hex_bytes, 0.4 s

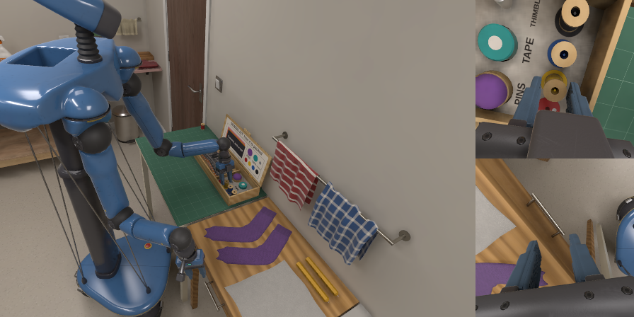R -53 1016 592, 26 97 1, -97 26 -3, 40. L 42 1052 1178, 14 96 -22, -84 0 -55, 37. Base. Camera 1108, 6 60 80, 99 -10 0

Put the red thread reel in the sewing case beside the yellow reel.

80080080080080080092882580073A800800800877800800800
